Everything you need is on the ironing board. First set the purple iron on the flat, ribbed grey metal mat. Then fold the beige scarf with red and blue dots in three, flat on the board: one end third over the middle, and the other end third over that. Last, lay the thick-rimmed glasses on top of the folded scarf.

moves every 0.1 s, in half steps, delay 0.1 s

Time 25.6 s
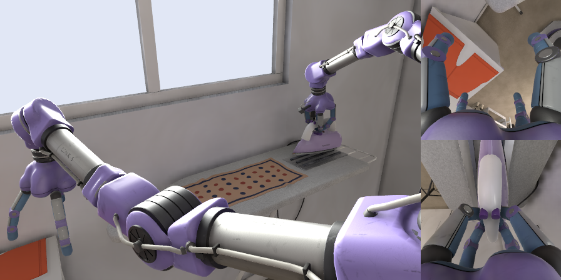C521 R622616576519596518524477594004t500489676i508500675m505512672r490499673 L400611413495600504589503546196t500610679i610500679m500390679r390500679

R499492497500502500500
hold
hold
hold
R500502500
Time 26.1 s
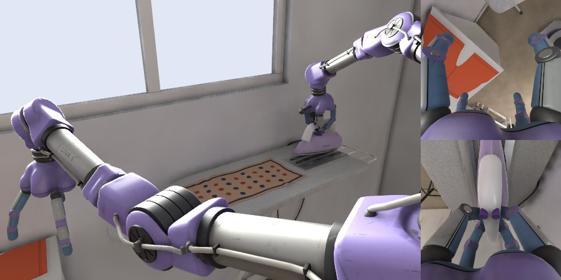C521 R622616576519596518524477595004t500489676i508500675m505512672r490499673 L400611413495600504589503546196t500610679i610500679m500390679r390500679

R500514500
R501520498
R501516498
R501508498
hold
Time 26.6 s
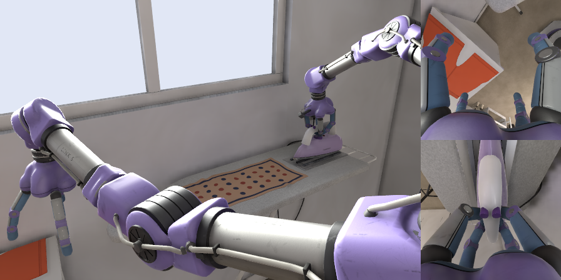C521 R622621576519596518524477594004t500489676i508500675m504512672r491499673 L400611413495600504589503546196t500610679i610500679m500390679r390500679

hold
R501494498
R501492498500500500500
hold
hold
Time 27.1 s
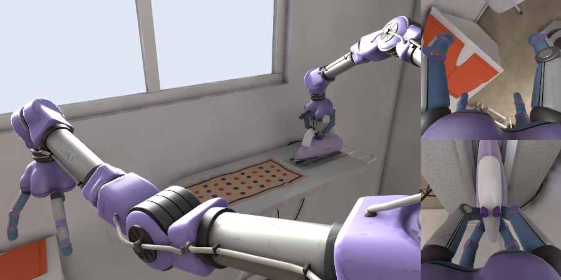C521 R622622576519596519523477595004t500489676i508500675m504512672r491499672 L400611413495600504589503546196t500610679i610500679m500390679r390500679

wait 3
Ri473501479m496478485
Rt500519487i474501479m495479485r520501484
Rt500518487i474502479
R500500500500500500500t500513490i481501485m495485489r515501488
R500500500500502500500t500503497i494500496m497496497r504501497
Rt500496500i503500500m498504500r497501500
R503496499499502502500t500494500i506499500m498506500r495502500
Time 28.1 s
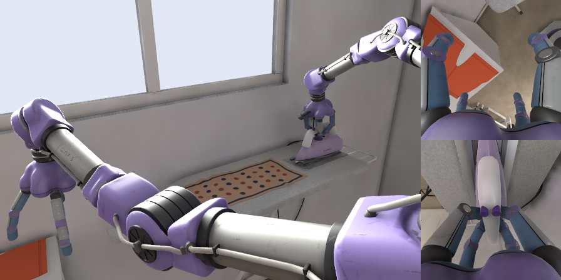C521 R622622576519596519523477595006t500487676i509499675m504513672r490499672 L400611413495600504589503546196t500610679i610500679m500390679r390500679

Rt500493500i507500500m497507500r493502501
Rt500479502i523500503m495522503r477501504
Rt500469503i535500504m494538504r460500505
Rt500472502i536500504m493545503r464500505
Rt500481501m495535502r478500503
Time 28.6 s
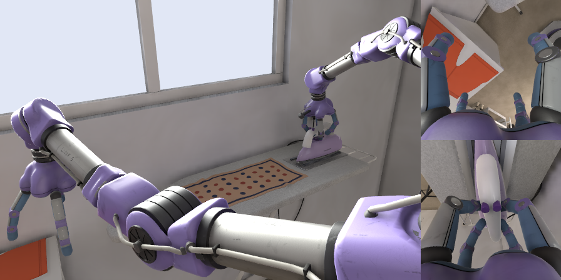C521 R622621576519596518524477594063t500460678i535499678m501543677r462501677 L400611413495600504589503546196t500610679i610500679m500390679r390500679

Rm499508501
Rm501491501 L500500500
Rm502486501
Rr500499500
hold
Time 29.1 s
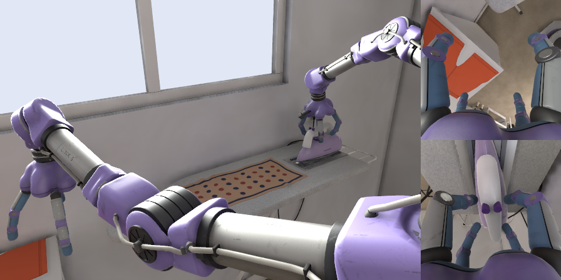C521 R622622576519597518524478595088t500448679i553499679m500555679r448501679 L400611413495600504589503546196t500610679i610500679m500390679r390500679

R500498500t500501500i499501499m500498500
L500500500
R500496500i499501500
R500496500
R500496500
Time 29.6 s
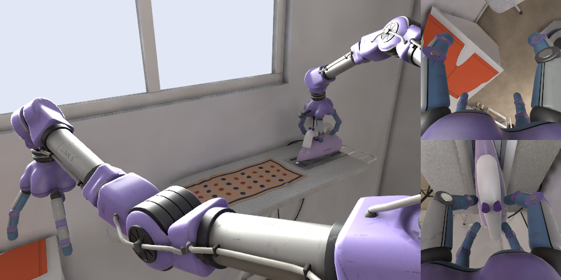C521 R622621576519597518524478595084t500448679i552500679m500552679r448500679 L400611413495600504589503546196t500610679i610500679m500390679r390500679

R500496500
R500494500
R500494500
R500494500
hold
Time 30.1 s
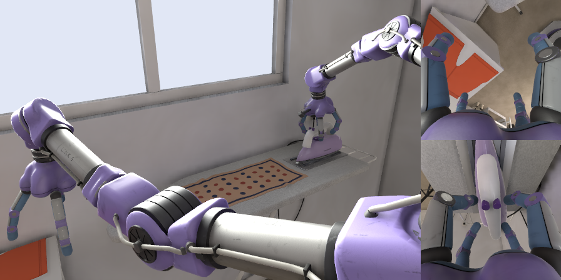C521 R622620576519597518524478595084t500448679i551500679m500552679r448500679 L400611413495600504589503546196t500610679i610500679m500390679r390500679

R501492498
R497474495
R492454491
R487440489
R487436487
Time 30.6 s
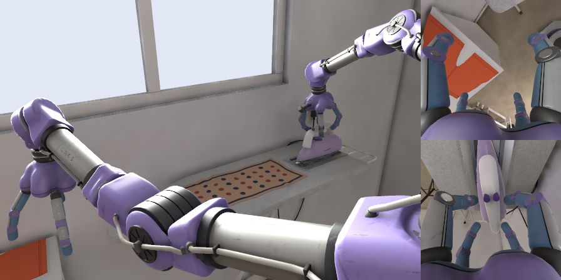C521 R621613575519596518524477594084t500448679i551500679m500552679r448500679 L400611413495600504589503546196t500610679i610500679m500390679r390500679

R489444490
R492458491
R495478496
hold
R500500500
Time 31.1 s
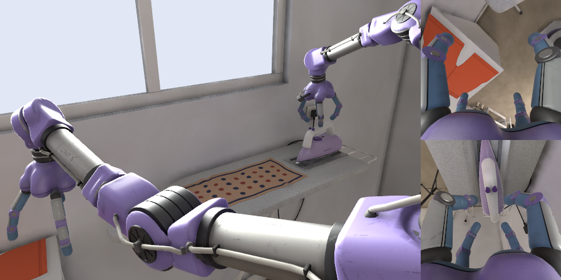C521 R619602573519597518524477594084t500448679i551500679m500552679r448500679 L400611413495600504589503546196t500610679i610500679m500390679r390500679

hold
Rt500499500i501500500
Rt500491503i513500503m500508502r486500503
Rt500477505i545500503m500526505r457500503
Rt500453503i567500495m500541503r434500495
Rt500452498i571500483m500549498r429500483
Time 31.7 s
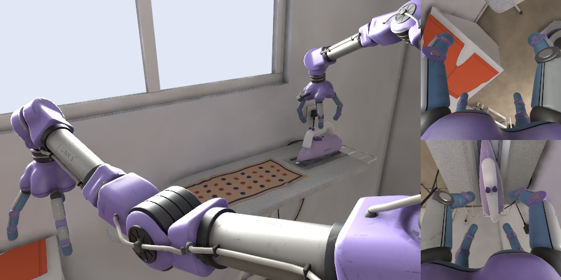C521 R619602573519597518524478595114t500434683i576500684m500567683r424500683 L400611413495600504589503546196t500610679i610500679m500390679r390500679

Rt500468496i548500481m500536495r445500477
Rt500484496r473500485
Rt500493498i516500489m500507498r484500488
Ri511500491
Rt500499499i509500493
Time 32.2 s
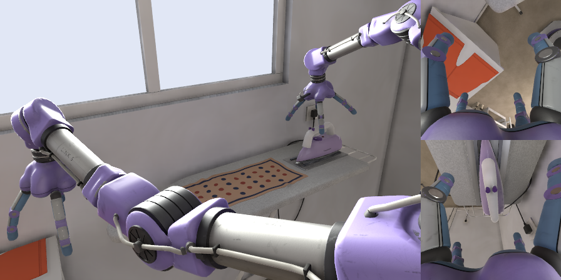C521 R619602573519597518524478595195t500390679i640500663m500610679r358500661 L400611413495600504589503546196t500610679i610500679m500390679r390500679

Rt500501500
Li506500498r494500498
Li516500493r484500493
Li526500486r474500486
Li529500482r471500482
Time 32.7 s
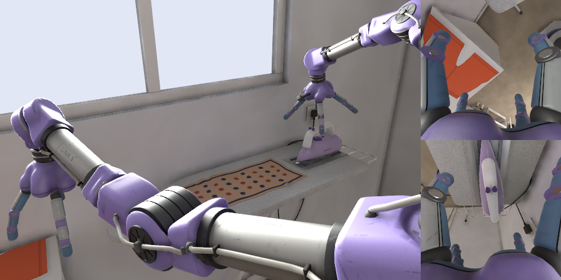C521 R619602573519597518524478595195t500390679i646500657m500610679r354500658 L400611413495600504589503546196t500610679i619500675m500390679r381500675

Li519500487r481500487
Li513500490r487500490
hold
hold
R506494494499494502500t500506500m500494500 Lt500494500m500506500
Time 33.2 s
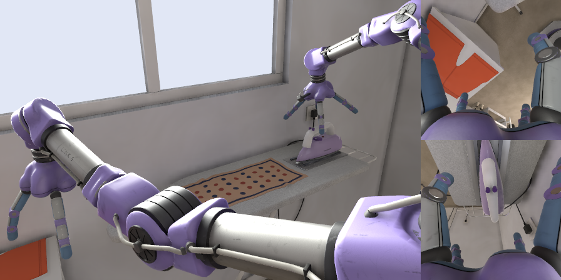C521 R619602573519597518524478595195t500390679i646500657m500610679r354500658 L400611413495600504589503546196t500610679i645500658m500390679r355500658

R511490487498488506500t500513500m500488500 Lt500488500m500512500
R514486477497480510500m500489500 Lt500488500m500512500
R511486472496474511500t500509500m500489500 Lt500491500m500511500
R506486468496470513500t500506500m500489500 Lt500494500m500511500
R500486466496468513500t500505500m500489500 Lt500495500m500511500
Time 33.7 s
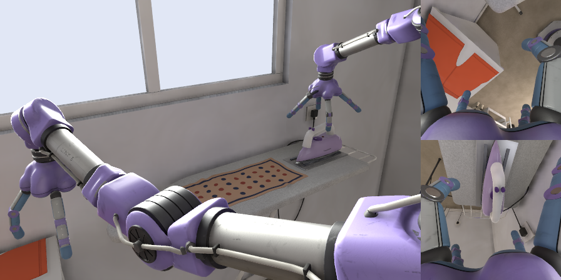C521 R621599568509598519509480598172t500404679i646500657m500596679r354500658 L400611413495600505589503546172t500596679i646500658m500405679r354500658

R496486467498466512500t500505500m500489500 Lt500495500m500511500
R492486468501464511500t500507500m500489500 Lt500493500m500511500
R485484468503464509500t500508500m500489500 Lt500493500m500511500
R482484471504464508500t500508500m500489500 Lt500492500m500511500
R481486473504464506500t500508500m500489500 Lt500492500m500512500
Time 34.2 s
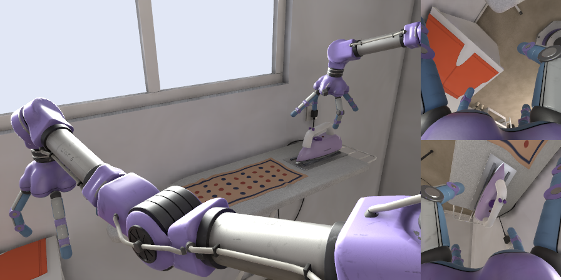C521 R618595559493598520479479595145t500414679i646500657m500579679r354500658 L400611413495600505589503546145t500586679i646500658m500421679r354500658

R481488475503466505500t500508500m500489500 Lt500492500m500512500
R481490475503466503500t500508500m500488500 Lt500492500m500512500
R478494476506466502500t500508500m500488500 Lt500492500m500512500
R478502476508466501500t500508500m500488500 Lt500492500m500512500
R478508478506466500500t500510500m500487500 Lt500490500m500512500
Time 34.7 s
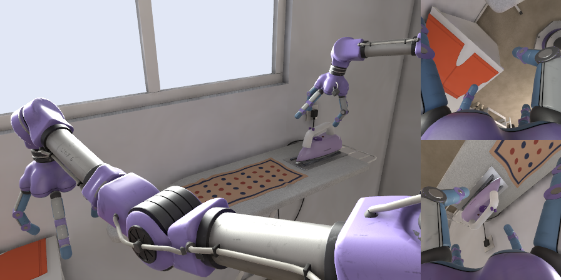C521 R612592552484596521450474582116t500426679i646500657m500562679r354500658 L400611413495600504589503546116t500574679i646500658m500438679r354500658

R478518478506466500500t500511500m500487500 Lt500489500m500512500
R479524481507468498500t500512500m500487500 Lt500488500m500513500
R475530481508468496500t500512500m500487500 Lt500488500m500513500
R475530481506468494500t500512500m500487500 Lt500487500m500506500
R477530480506468496500t500513500m500487500 Lt500487500m500506500
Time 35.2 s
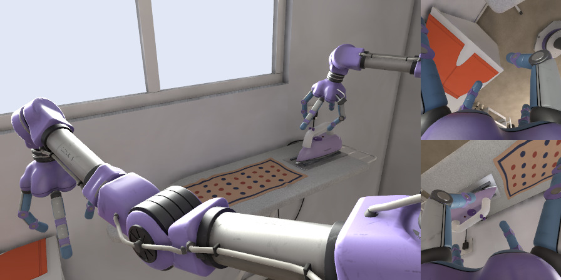C521 R606597547479595521426470561081t500443679i646500657m500544679r354500658 L400611413495600504589503546081t500557679i646500658m500456679r354500658

R480528483506470494500t500513500m500487500 Lt500487500
R476526482504468493500t500513499m500493499 Lt500497499m500506499
R475522481504468493500t500513499m500494499 Lt500490496i495500504m500517494r505500504
R472522482504468493500t500513500 Lt500496499i500500501m500504499r500500501
R478516484505472491500t500501500m500496499 Lt500489498i495500504m500510496r505500504
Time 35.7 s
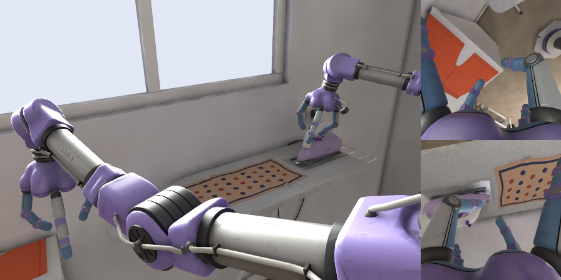C521 R600604542479596520410473535047t500463678i646500657m500530679r354500658 L400611413495600504589503546054t500542677i644500659m500468677r356500659

R486508491502482494500t500508496i497500503m500483493r505500504 Lt500501502i503500498m500490503r497500498
Rt500503499i499500500m500497499r501500500 Lt500501501
R501500498t500512496i497500503m500488494r504500504
Rt500516493i494500505m500484490r507500505 Lt500501501m500496501
R498500499500498500500t500497501i502500499m500505502r498500498
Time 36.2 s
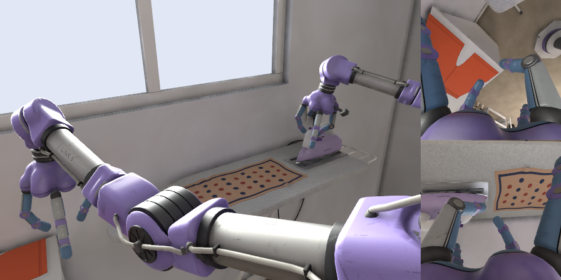C521 R597606540480596519406475524025t500474676i645500659m500519674r356500659 L400611413495600504589503546059t500539678i646500658m500461679r354500658

R491498495501490496500t500498501i499500501m500501501r500500499
R485500489502480492500t500491506i505500496m500518509r495500496
R480512483501472490500t500497503i504500496m500511505
R479524481499470489500r496500497
R477534480497468489500i504500497r495500496
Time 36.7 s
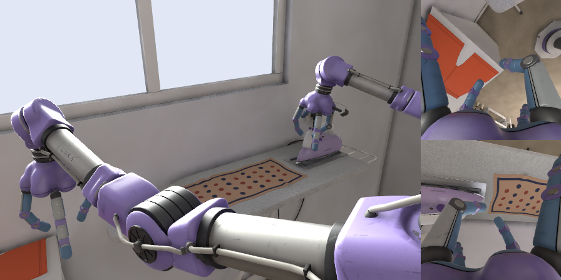C521 R594607537482597516402480508035t500472678i643500660m500527678r359500662 L400611413495600504589503546060t500540679i645500658m500461679r355500658

R478538478497468489500i503500497r496500496
R478542478498468487500i504500496
R480546477496468486500i502500498r497500497
R480550477494468485500i501500499r495500496
R480550477492468487500
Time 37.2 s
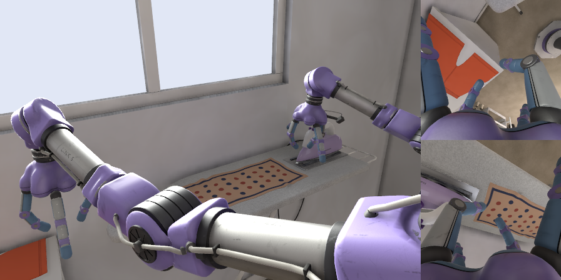C521 R589618531489599509403491479038t500471679i646500657m500528679r358500661 L400611413495600504589503546060t500540679i645500658m500461679r355500658

R478550476494470487500r496500496
R478548478494470487500r499500499
R482544479494474487500
R485540482495478490500
R491540489497486495500
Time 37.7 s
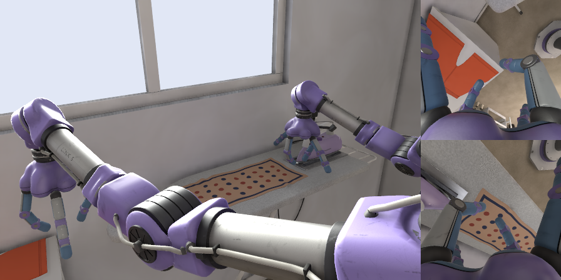C521 R584631525499600501411499454038t500471679i646500657m500529679r353500657 L400611413495600504589503546060t500540679i645500658m500461679r355500658

R497542497
R500546500
R500546500
R501542498
R500536500
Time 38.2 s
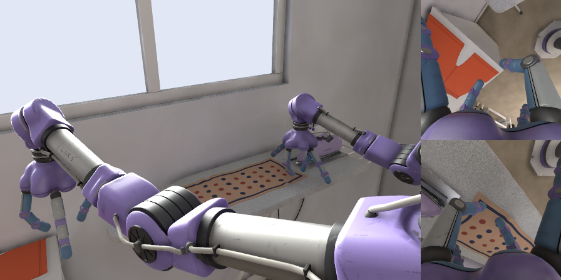C521 R583642524500600500413500450038t500471679i646500657m500529679r354500657 L400611413495600504589503546060t500540679i645500658m500461679r355500658

R500522500
hold
hold
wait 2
R500502500
R500504500
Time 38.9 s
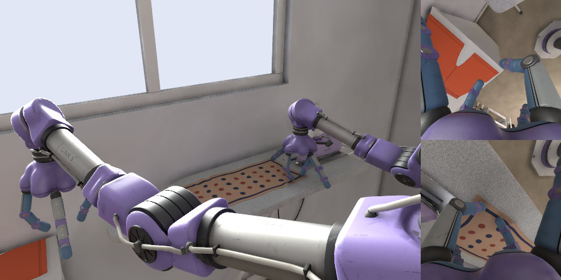C521 R583646524500600500413500450038t500471679i646500657m500529679r354500657 L400611413495600504589503546060t500540679i645500658m500461679r355500658

R500506500
R500506500
R500506500
Rt500504500m500496500
hold
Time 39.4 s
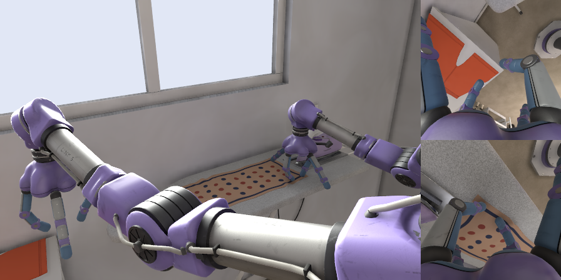C521 R583647524500600500413500450037t500471679i646500657m500528678r354500657 L400611413495600504589503546060t500540679i645500658m500461679r355500658

Rt500504500
Rt500505500m500495500
Rm500495500
Rt500505500
Rt500505500m500495500
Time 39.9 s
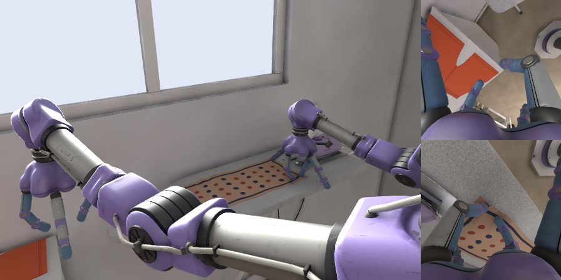C521 R583647524500600500413500450026t500478679i646500657m500523679r354500657 L400611413495600504589503546060t500540679i645500658m500461679r355500658

Rt500505500m500495500
Rt500505500m500495500
Rt500505500m500495500
Rt500505500m500495500
Rt500505500m500495500
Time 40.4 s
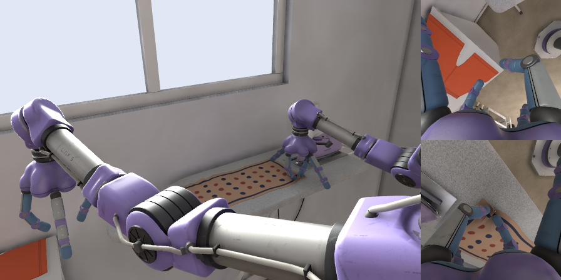C521 R583647524500600500413500450013t500485679i646500657m500517679r354500657 L400611413495600504589503546060t500540679i645500658m500461679r355500658

R502504501t500505500m500494500
Rt500505500m500500499
R502506501t500506500
Rt500506500
Rt500502499m500499500
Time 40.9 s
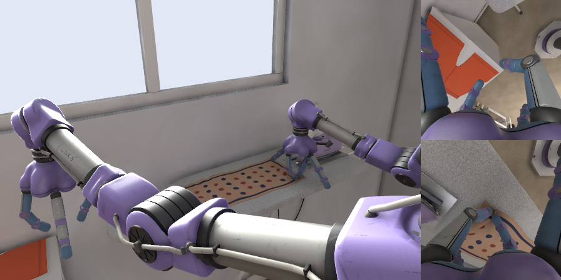C521 R583647525500600500413500450003t500492679i646500657m500515678r354500657 L400611413495600504589503546060t500540679i645500658m500461679r355500658

R499506497t500503497i498500502m500494498r502500502
Rt500505495i493500506m500489495r506500505
Rt500507496m500487494r507500506
Rt500508496i492500506r508500506
Ri492500506r508500506
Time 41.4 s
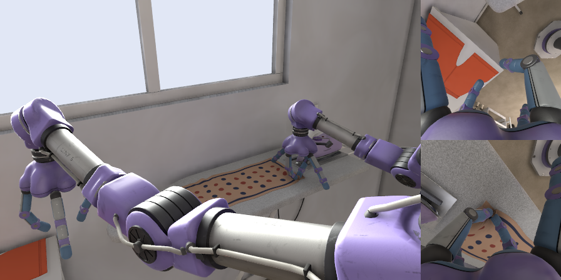C521 R583647524500600500413500450000t500493678i640500662m500513678r359500662 L400611413495600504589503546060t500540679i645500658m500461679r355500658

Ri492500506r508500506
Ri492500505r508500505
Ri492500505r508500505
R499500497i492500505r508500505
R490476492501500503500i492500505r508500505
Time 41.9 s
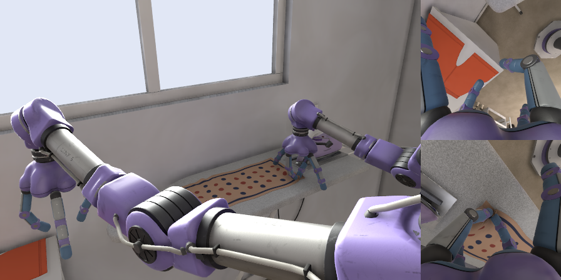C521 R583647524500600500413500450000t500493679i629500670m500513678r371500670 L400611413495600504589503546060t500540679i645500658m500461679r355500658

R477448486504500508500i491500505r509500505
R461428477507500511500i492500504r507500504
R447428468506500513500r505500503
R435438462506500513500i495500502r504500502
R426452457506500513500r502500501
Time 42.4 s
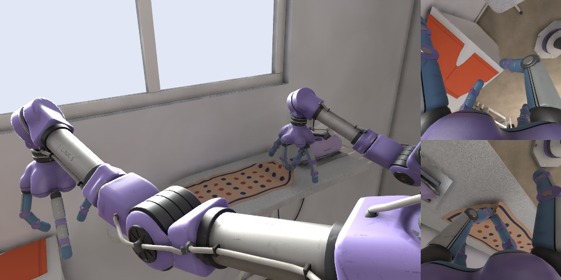C521 R573632519492600506413496450000t500493679i618500676m500513678r381500676 L400611413495600504589503546060t500540679i645500658m500461679r355500658

R419466452506500513500r501500500
R415476451506500513500r501500500
R416488449507500511500
R414496449505500510500r502500500
R414508449504500508500
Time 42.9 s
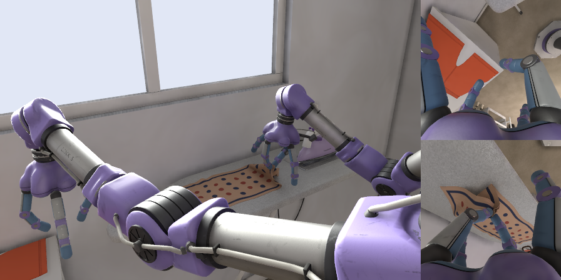C521 R551625506481597512414490450000t500493679i615500677m500513678r384500677 L400611413495600504589503546060t500540679i645500658m500461679r355500658

R415520451503500503500
R417534452501500498500
R422546456497500491500
R434560464491500482500
R447568470488500477500
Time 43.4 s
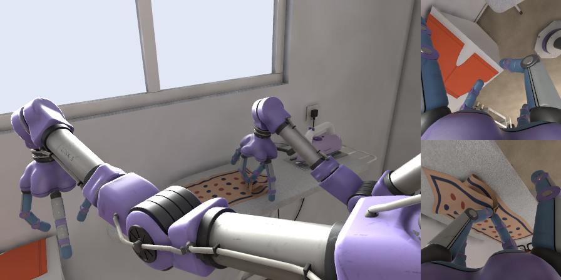C521 R529633494483598511414491450000t500493679i615500677m500513678r385500677 L400611413495600504589503546060t500540679i645500658m500461679r355500658

R464560480488500477500
R480542489491500482500i501500500r499500500
R492520498t500501497i508500496m500496496r491500496
R498506499499500497500t500486500i520500489m500508499r480500489
Rt500479501i522500487m500517501r477500486
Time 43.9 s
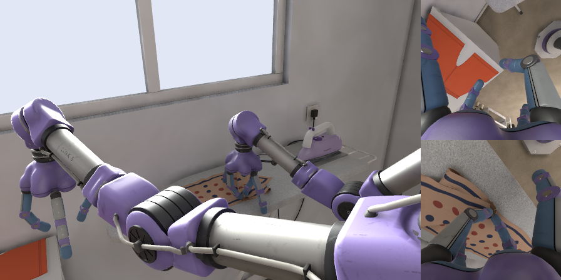C521 R523645490498600503413500450000t500492678i619500675m500512678r381500675 L400611413495600504589503546060t500540679i645500658m500461679r355500658

Rt500480501i520500487m500519502r481500487
Rt500487500i514500489r485500489
Rt500494500r492500494
Rm500502500r495500496
hold
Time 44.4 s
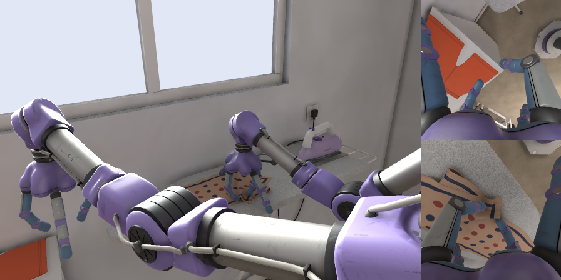C521 R523645490499600503413500450041t500470679i644500659m500531679r355500658 L400611413495600504589503546060t500540679i645500658m500461679r355500658

Ri501500499
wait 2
R500498500
R504480501506500508500
R506458502511500516500
R513446504512500521500
R520446509510500522500
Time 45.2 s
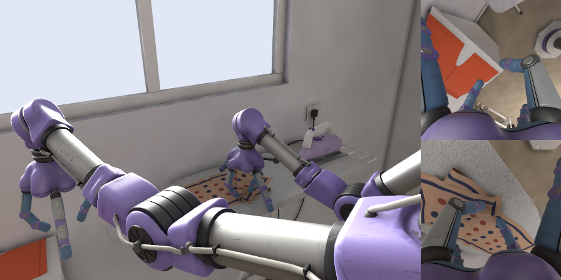C521 R524640490493599507413497450042t500469679i646500658m500531679r354500658 L400611413495600504589503546060t500540679i645500658m500461679r355500658

R530456516502500520500
R534468519495500515500
R523482514493498508500
hold
hold
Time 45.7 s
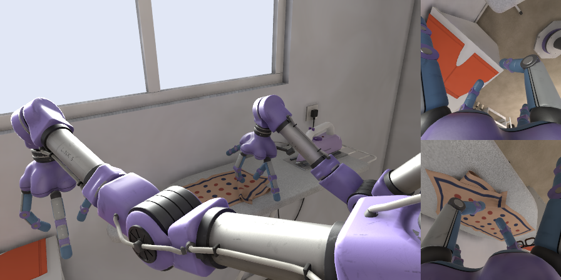C521 R530630494478597509415485450042t500469679i646500658m500531679r354500658 L400611413495600505589503546060t500540679i645500658m500461679r355500658

hold
R513506525497508495500t500504500m500496500
R528510549496516492500t500504498i499500501m500496498r501500501 L500500500
R542514572495520490500t500504500i501500500m500497500r500500499
R549518581494524487500t500503499i499500501m500497499r501500501
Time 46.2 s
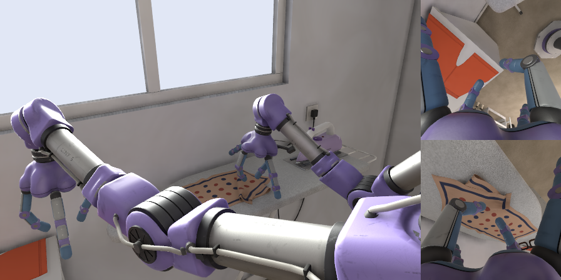C521 R533631499481598508412487455037t500472679i646500658m500528678r354500658 L400611413495600504589503546060t500540679i645500658m500461679r355500658

R551518588492526487500t500500501i500499500m500500501r499500499
R549518583492526487500t500502499i499500501m500497499r500500501
R541514568492524487500t500499501i502500498m500502501r499500500
R530516550494520487500i503500497m500500501
R520526536497512491500
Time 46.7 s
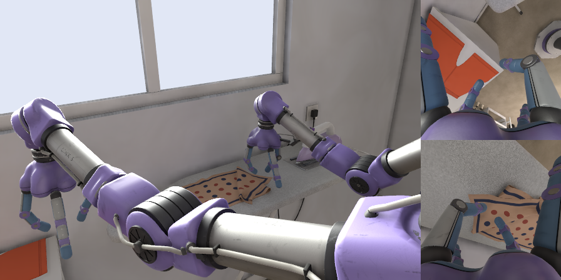C521 R546636519494600502403495477032t500474678i644500660m500526678r354500658 L400611413495600504589503546060t500540679i645500658m500461679r355500658

R515538526500504494500i503500497
R508544513499500496500i504500496
R503542505
R500526500
hold
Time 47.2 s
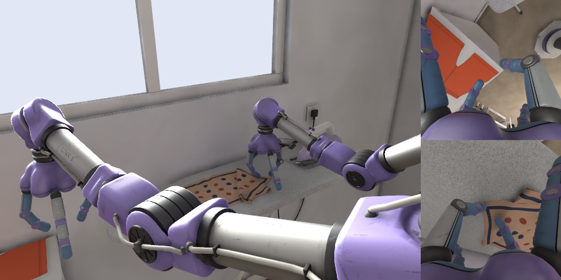C521 R549645526500600499402500482034t500473679i643500660m500527679r355500658 L400611413495600504589503546060t500540679i645500658m500461679r355500658

R500500500i503500497
hold
hold
R500502500
R500506500i503500497
R500508500
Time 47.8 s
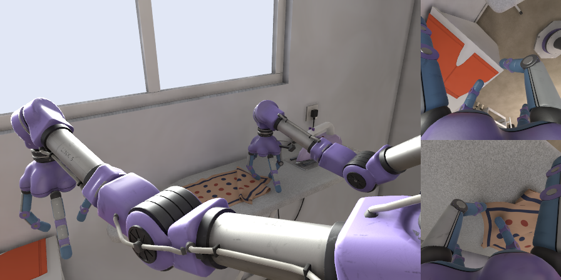C521 R549647526500600500402500482034t500473679i642500661m500527679r355500658 L400611413495600504589503546060t500540679i645500658m500461679r355500658

R500506500
Ri503500497
Rt500506500i505500496m500495500
hold
Rm500495500
Rt500506500m500494500
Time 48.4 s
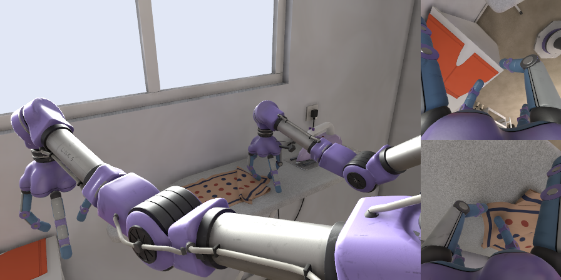C521 R549647526500600500402500482025t500478679i644500660m500523679r355500658 L400611413495600504589503546060t500540679i645500658m500461679r355500658

Rt500506500m500494500
Rt500506500m500494500
Rt500507499m500494499
Rt500506499m500494499
Rt500506499m500494499
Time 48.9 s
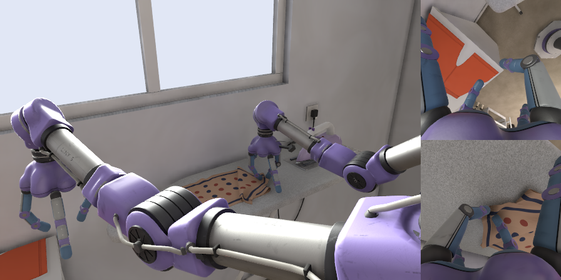C521 R549647526500600500402500482011t500486679i644500659m500516679r355500658 L400611413495600504589503546060t500540679i645500658m500461679r355500658

Rt500505500m500495500
Rt500505500m500495500
R501506498t500505500m500495500
Rt500505500m500495500
Rt500503498m500496498
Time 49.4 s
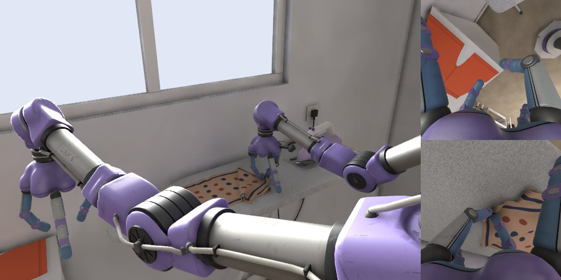C521 R549647526500600501402500482000t500492680i644500659m500511680r355500658 L400611413495600504589503546060t500540679i645500658m500461679r355500658

Rt500507496i500501500m500490495r501500501
R501508498t500511494i496500504m500485492r506500505
Rt500512494i492500507m500484492r510500508
Ri490500508
Rm500484491r508500506
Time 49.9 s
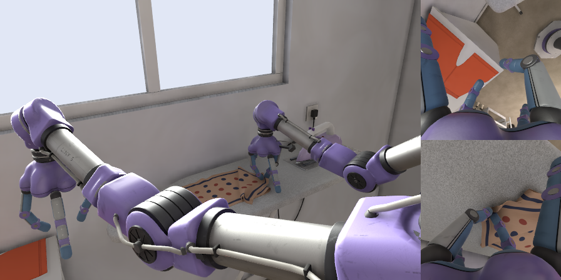C521 R549646526500600501402500482000t500492680i639500664m500511680r361500664 L400611413495600504589503546060t500540679i645500658m500461679r355500658

Ri492500505r508500506
Ri495500504r508500505
R498502499i495500503r508500505
R490478499498504499500i493500504
R479448500499506502500i495500503r506500504
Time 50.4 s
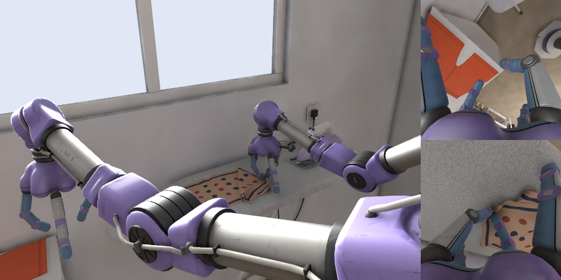C521 R549646526500600500402500482000t500492680i629500671m500511680r373500672 L400611413495600504589503546060t500540679i645500658m500461679r355500658

R462426500501512503500i495500503r506500503
R447424502503518505500i495500502r504500502
R430432502503524505500i497500502
R420444501502528507500i497500501r502500501
R410458500504530508500i496500501r503500501
